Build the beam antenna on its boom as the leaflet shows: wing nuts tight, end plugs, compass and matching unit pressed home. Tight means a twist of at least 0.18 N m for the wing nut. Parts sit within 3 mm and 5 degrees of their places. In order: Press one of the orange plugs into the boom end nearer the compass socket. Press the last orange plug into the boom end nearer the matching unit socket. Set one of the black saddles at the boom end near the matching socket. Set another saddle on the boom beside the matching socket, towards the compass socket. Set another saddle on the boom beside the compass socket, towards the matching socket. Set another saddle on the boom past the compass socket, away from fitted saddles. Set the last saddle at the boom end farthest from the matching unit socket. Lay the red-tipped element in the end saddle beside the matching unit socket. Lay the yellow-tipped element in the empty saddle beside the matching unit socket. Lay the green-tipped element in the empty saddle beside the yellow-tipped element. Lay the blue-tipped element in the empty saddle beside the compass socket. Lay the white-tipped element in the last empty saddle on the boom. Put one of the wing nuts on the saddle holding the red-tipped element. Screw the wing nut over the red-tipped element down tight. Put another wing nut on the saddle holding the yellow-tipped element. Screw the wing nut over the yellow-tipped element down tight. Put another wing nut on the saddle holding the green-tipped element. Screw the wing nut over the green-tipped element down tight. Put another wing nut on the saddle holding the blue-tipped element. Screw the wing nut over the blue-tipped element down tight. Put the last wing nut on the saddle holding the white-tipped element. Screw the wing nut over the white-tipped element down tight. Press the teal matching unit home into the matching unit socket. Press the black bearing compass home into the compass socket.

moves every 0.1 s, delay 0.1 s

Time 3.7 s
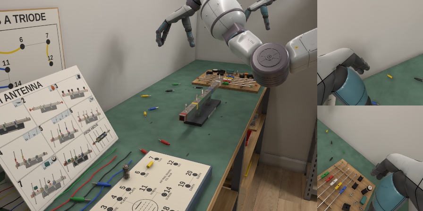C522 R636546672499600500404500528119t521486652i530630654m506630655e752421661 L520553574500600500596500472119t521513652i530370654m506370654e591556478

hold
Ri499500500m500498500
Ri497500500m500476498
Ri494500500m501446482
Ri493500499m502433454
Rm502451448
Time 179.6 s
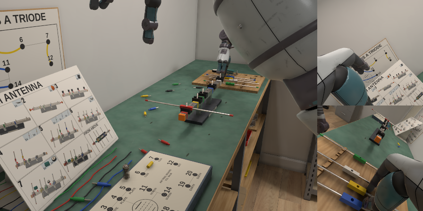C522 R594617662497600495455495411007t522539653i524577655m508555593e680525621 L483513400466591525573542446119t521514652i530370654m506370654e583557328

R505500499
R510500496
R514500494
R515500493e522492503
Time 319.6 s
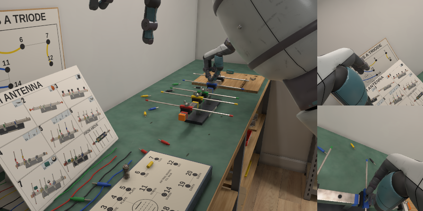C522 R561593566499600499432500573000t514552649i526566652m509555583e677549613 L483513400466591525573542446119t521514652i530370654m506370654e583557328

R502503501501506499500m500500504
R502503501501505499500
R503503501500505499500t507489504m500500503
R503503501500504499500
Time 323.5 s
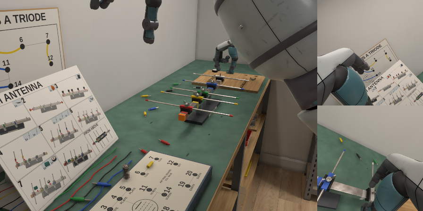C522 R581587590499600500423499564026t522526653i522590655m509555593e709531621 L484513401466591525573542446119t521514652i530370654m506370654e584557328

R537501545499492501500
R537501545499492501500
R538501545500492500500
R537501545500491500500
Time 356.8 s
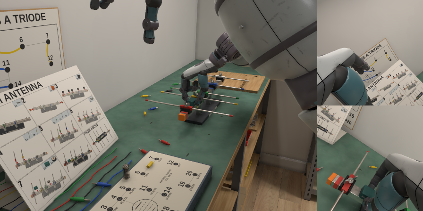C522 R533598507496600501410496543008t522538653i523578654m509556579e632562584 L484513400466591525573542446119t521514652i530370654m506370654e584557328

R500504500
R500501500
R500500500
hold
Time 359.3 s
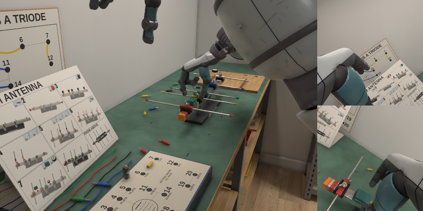C522 R533590509496600502410496544029t521524653i522592654m509554593e631559586 L483513400466591525573542446119t521514652i530370654m506370654e583557328

R513488545499508499500e523489524
R515490552499510499500e528490526
R516493554500510499500e531492525
R516494554500510500500e532491524
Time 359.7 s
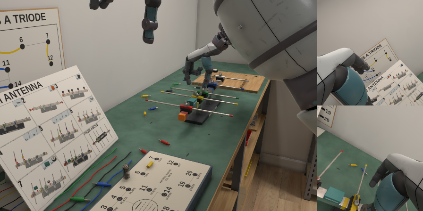C522 R539585528497600501416497555029t521524653i522592654m509554593e640555595 L484513401466591525573542446119t521514652i530370654m506370654e583557328

R515494554500510500500e533490522
R516496554500511500500e533491520
R516498554500511499500e532490519
R516500555500510499500e532491518
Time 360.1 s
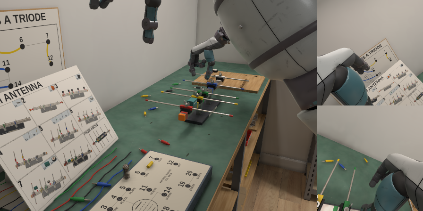C522 R545583551497600501425497567029t521524653i522592654m509554593e654551604 L483513400466591525573542446119t521514652i530370654m506370654e584557328

R515499555501510500500e533490517
R516500555500510500500e532490514
R516499554500510500500e532489513
R516501555500510499500e530489512
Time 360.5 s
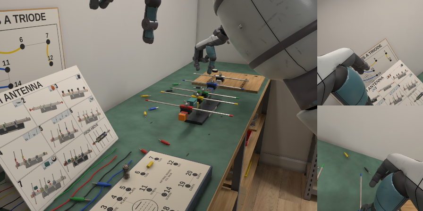C522 R552583574498600501436498577029t521524653i522592654m509554593e668547611 L483513400466591525573542446119t521514652i530370654m506370654e583557328

R516500555500510500500e528489511
R516500554500510500500e528489510
R516500554500510500500e526489508
R515499555501510500500e524488507
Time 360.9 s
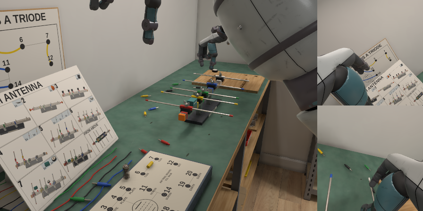C522 R559583596499600501447499585029t521524653i522592654m509554593e680543616 L483513400466591525573542446119t521514652i530370654m506370654e583557328

R516501555501510500500e522489506
R516500554500510500500e520490505
R516499555500511500500e519490505
R516500554500510500500e516491504
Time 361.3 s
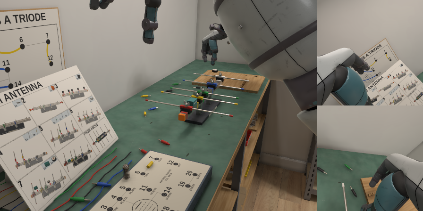C522 R565583619499600501460499592029t521524653i522592654m509554593e690538619 L484513400466591525573542446119t521514652i530370654m506370654e584557328

R516500554500510500500e514492503
R516499555500510500500e512492503
R516499555501510500500e510493502
R516501554501510500500e507494502
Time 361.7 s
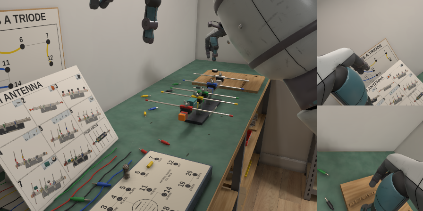C522 R572583642499600500474500597029t521524653i522592654m509554593e696535620 L484513400466591525573542446119t521514652i530370654m506370654e583557328

R516500554501511500500e505494501
R516502554500511500500e502496501
R515508552501510500500e500499500
R514515551501510500500e497504499
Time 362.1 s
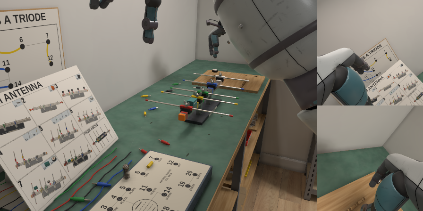C522 R579584665500600500489500599029t521524653i522592654m509554593e698532621 L484513400466591525573542446119t521514652i530370654m506370654e584557328

R513522549501510500500e494505499
R514526548501510500500
R514529547501510500500
R513528546501510500500
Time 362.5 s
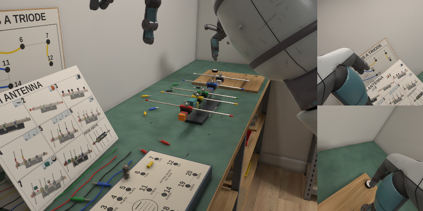C522 R585593685500600500503500600029t521524653i522592654m509554593e695534620 L483513400466591525573542446119t521514652i530370654m506370654e583557328

R512529544501510500500
R512527542501509500500
R509521533501507500500
R506514521502505500500
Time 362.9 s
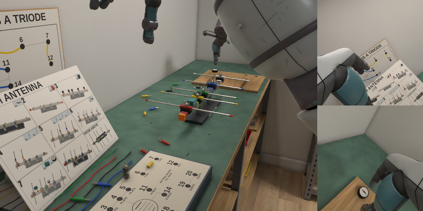C522 R590604703501600499517501599029t521524653i522592654m509554593e687538619 L483513400466591525573542446119t521514652i530370654m506370654e583557328

R502506510
hold
hold
hold
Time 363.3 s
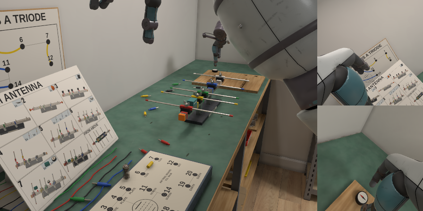C522 R591606707500600500520500598029t521524653i522592654m509554593e683539618 L484513400466591525573542446119t521514652i530370654m506370654e583557328

R500501500
hold
R500503501
R501507503e498498500
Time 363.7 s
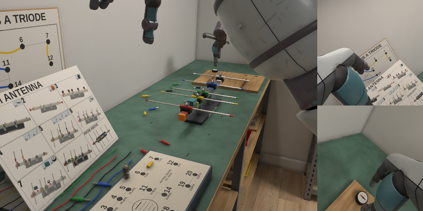C522 R591607707501600501520499598029t521524653i522592654m509554593e684540618 L483513400466591525573542446119t521514652i530370654m506370654e583557328

R502513505
R502518506
R501522504
R500520503
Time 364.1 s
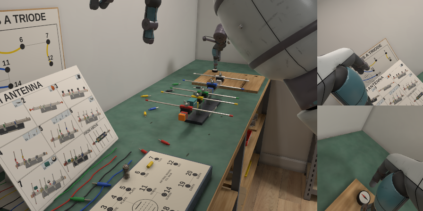C522 R592613709501600500520499598029t521524653i522592654m509554593e682540617 L484513400466591525573542446119t521514652i530370654m506370654e583557328

R500515501
R500510499
R500505499
R500502500
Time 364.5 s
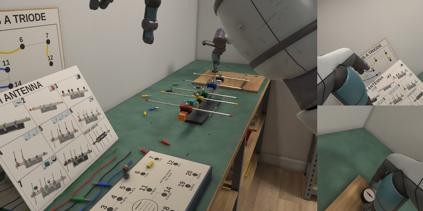C522 R592618709501600501520499598029t521524653i522592654m509554593e680543616 L483513400466591525573542446119t521514652i530370654m506370654e583557328

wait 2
Rt500504500i500498500
Rt500505500i500496500
R501501500500500500500
Rt500504500i500496500
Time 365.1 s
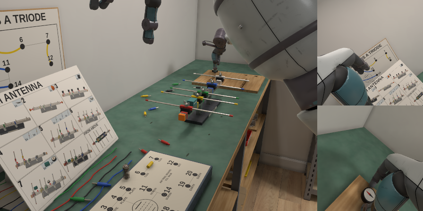C522 R592618709500600500520499598025t521526653i522589654m509554593e680543616 L484513400466591525573542446119t521514652i530370654m506370654e583557328

Rt500504500i500496500
R500501501500500500500
Rt500504500i500496500
Rt500504500i500501500
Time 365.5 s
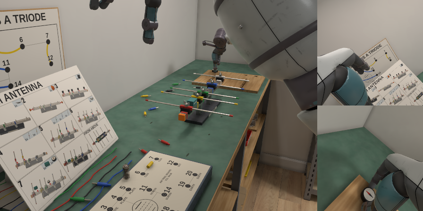C522 R592618709500600500520500598021t521529653i522586655m509554593e680543616 L484513400466591525573542446119t521514652i530370654m506370654e583557328

Rt500501500i500499500
Rt501505499i501495499m500500498
Rt501509498i502489498m500499496
Rt501511498i501489498
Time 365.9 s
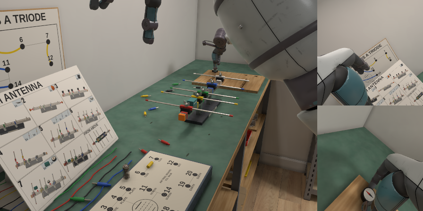C522 R592618709500600500520500598020t521530653i523585655m509554592e680543616 L484513400466591525573542446119t521514652i530370654m506370654e583557328

R500499500t501512498i501489498m500500496
R500495500m500500496
R499487499m500500496
R499479498500498500500m500500496
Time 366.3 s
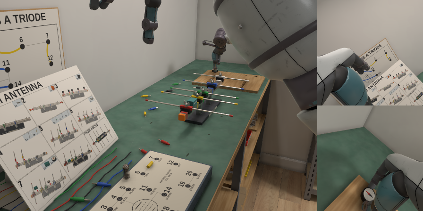C522 R592618709500600500520500598017t521531653i523584655m509554587e680543616 L483513400466591525573542446119t521514652i530370654m506370654e583557328

R498475492500494500500
R497475484500490500500i502489497m500500496
R495477476500485500500
R493478471499482500500m500501497e531487506
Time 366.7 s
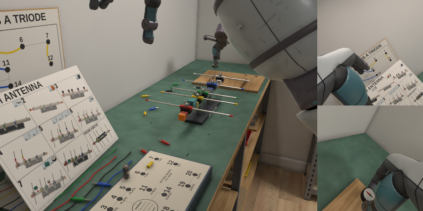C522 R591608706500600501512499599017t521531653i523584655m509554583e686540618 L483513400466591525573542446119t521514652i530370654m506370654e583557328

R493479469499480500500e530485506
R493479469499480500500
R492479468499480501500i501489498m500501498
R492478468499480501500
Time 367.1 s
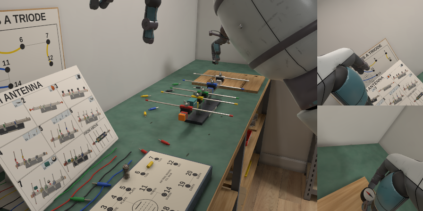C522 R588600694500600501486499599018t521531653i523584654m509555580e699534620 L484513400466591525573542446119t521514652i530370654m506370654e584557328

R492478469499479500500
R492479469498479500500
R492480468498480500500
R493480468499480501500
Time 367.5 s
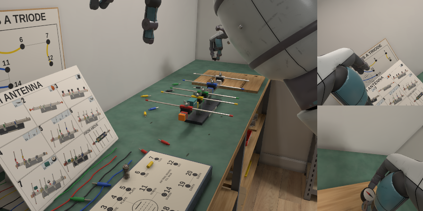C522 R585591681500600501458499591018t521531653i523584655m509556578e707530621 L484513400466591525573542446119t521514652i530370654m506370654e584557328

R492484467499479501500
R492489466499479500500
R491495464499480500500e508492501
R491498463499480500500
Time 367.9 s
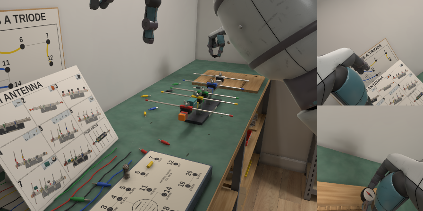C522 R582584668499600501434499575018t521531653i523584655m509556578e713526621 L484513400466591525573542446119t521514652i530370654m506370654e584557328

R491499463499480501500
R490500462498479501500
R490501462498479500500
R491501462499480500500
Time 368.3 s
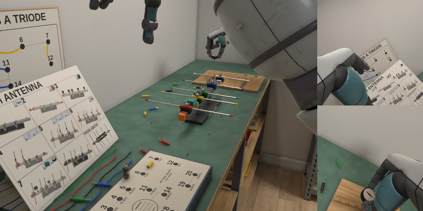C522 R578583652499600500415499553018t521531653i523584655m509556578e716524621 L483513400466591525573542446119t521514652i530370654m506370654e583557328

R492500470499484500500
R496500485
hold
hold
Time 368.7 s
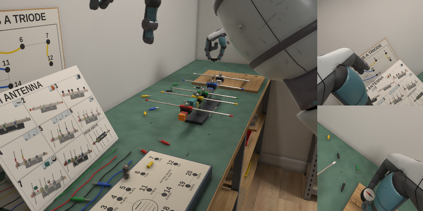C522 R575583641499600500406499534018t521531653i523584655m509556578e715525621 L483513400466591525573542446119t521514652i530370654m506370654e583557328

hold
R496500485500492501500
R492500469500483501500
R491500461500480500500
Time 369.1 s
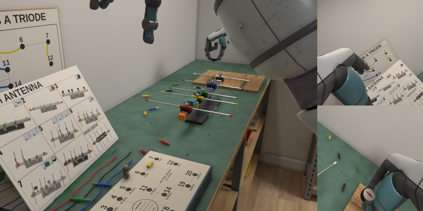C522 R575583639499600499405499530018t521531653i523584655m509556578e715525621 L484513401466591525573542446119t521514652i530370654m506370654e583557328

R491500462500480500500e491501501
R491500462499480500500
R491499463499480500500
R491500463499479500500
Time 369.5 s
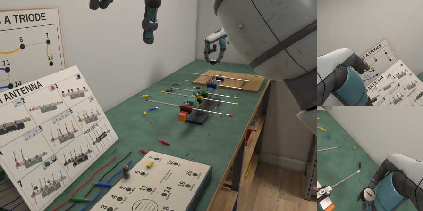C522 R571583623498600499400498502018t521531653i523584655m509556578e712526621 L483513400466591525573542446119t521514652i530370654m506370654e583557328

R491500462499479500500
R491500462499480500500
R490499462500480500500
R491500463500480500500
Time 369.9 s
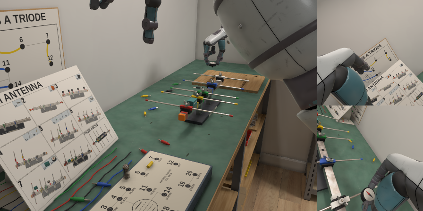C522 R567583607498600498404498473018t521531653i523584655m509556578e706530621 L484513400466591525573542446119t521514652i530370654m506370654e583557328

R491500463499480500500
R491500463499480500500
R491500463500480499500e473508497
R490500463500480499500t502512497e471507496
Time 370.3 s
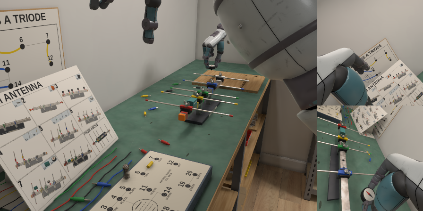C522 R563583592498600498415497447018t521531653i523584655m509556578e697535620 L484513400466591525573542446119t521514652i530370654m506370654e583557328

R490500463499480500500
R491501462499480500500
R491501462500480500500
R491500463500480500500
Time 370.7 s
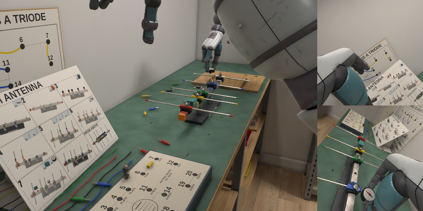C522 R560583576499600498434497425018t522531653i523584655m509556578e685539618 L483513400466591525573542446119t521514652i530370654m506370654e584557328

R491502464500480499500
R492507466500480499500
R492514469500481500500e469509489
R493520475500483500500
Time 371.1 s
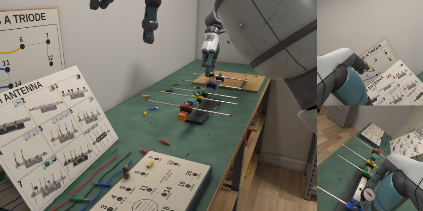C522 R556584561499600498459498409018t522531653i523584655m509556578e672543614 L484513400466591525573542446119t521514652i530370654m506370654e584557328

R495523481500486500500
R498520488500491500500
R500514495500495499500
R500506498
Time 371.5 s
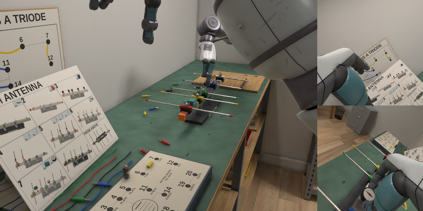C522 R554593552500600498478498403018t522531653i523584655m509556578e663548610 L483513400466591525573542446119t521514652i530370654m506370654e584557328

hold
hold
R500500501
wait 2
R500503500500500501500
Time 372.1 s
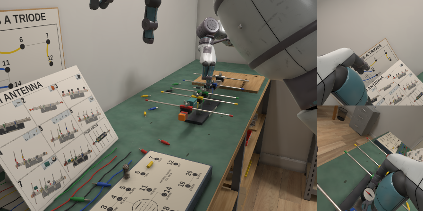C522 R554594552500600498480498402018t522531653i523584655m509556578e663548609 L483513400466591525573542446119t521514652i530370654m506370654e584557328

R500505499500500502500
R501506499500500502500
R501506500
R501506500
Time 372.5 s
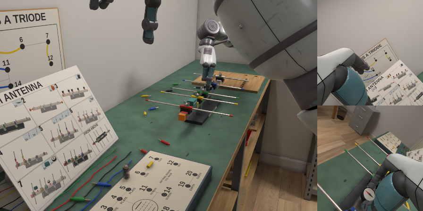C522 R554596551498600498480497402018t522532653i523584655m509556578e664549609 L483513400466591525573542446119t521514652i530370654m506370654e584557328

R500507500
hold
hold
hold
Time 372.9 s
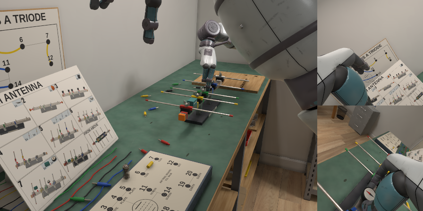C522 R554597551498600498480497402018t522532653i523584655m509556578e664550609 L484513400466591525573542446119t521514652i530370654m506370654e584557328

hold
R500505501t501513497i502485496m500500501
R500508501t502521494i504477493
R500510501t502525493i504474492
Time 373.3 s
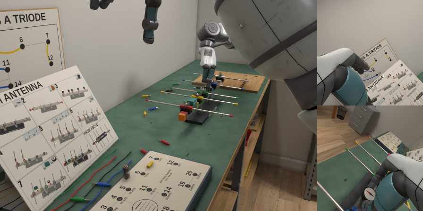C522 R554598551498600498480497402017t522532653i523584655m509556579e664550609 L484513400466591525573542446119t521514652i530370654m506370654e584557328

R500511501
hold
Rt502526493
R500506501
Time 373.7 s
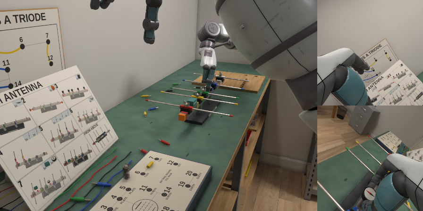C522 R554598551498600498479497402017t522532652i523583654m509556579e664550609 L484513400466591525573542446119t521514652i530370654m506370654e584557328

R500503501
R499502501
hold
hold
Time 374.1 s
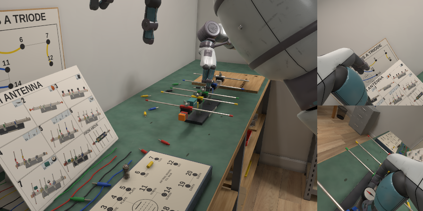C522 R554598551498600498480497402017t522533653i523584654m509556579e664550609 L484513400466591525573542446119t521514652i530370654m506370654e584557328

hold
R500500500
hold
hold
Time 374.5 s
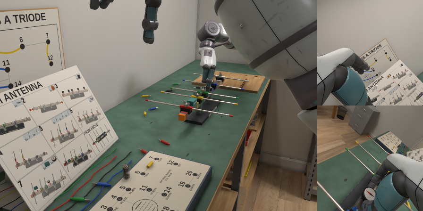C522 R554598551498600498480497402017t521532653i523584654m509556579e664550609 L484513400466591525573542446119t521514652i530370654m506370654e584557328

hold
Rt502522494i503478494
Rt501509498i502491498
Rt500499500i500500499
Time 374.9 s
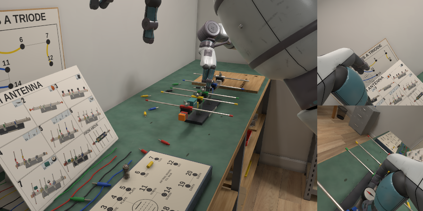C522 R554598551498600498480497402017t521532653i523584655m509556579e664550609 L484513400466591525573542446119t521514652i530370654m506370654e584557328

Ri500501500
Rt500499500
Ri500501500
Rt500498500i500501500
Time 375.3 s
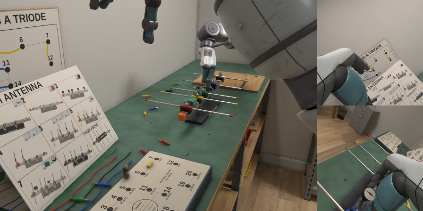C522 R554598551498600498480497402020t521530653i523586655m509556579e664550609 L484513400466591525573542446119t521514652i530370654m506370654e584557328

Rt500497500i499502500
hold
Ri500501500m500499503
Ri500501500m500499507
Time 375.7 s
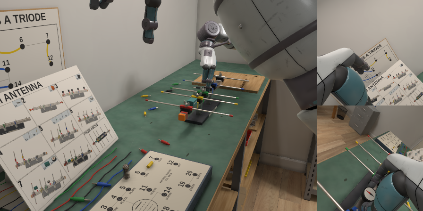C522 R554598551498600498480497402024t521528653i522588655m509556579e664550609 L483513400466591525573542446119t521514652i530370654m506370654e584557328

R500500501m500500507
R500498501m500500508
Rm500500507
R500497500m500499505
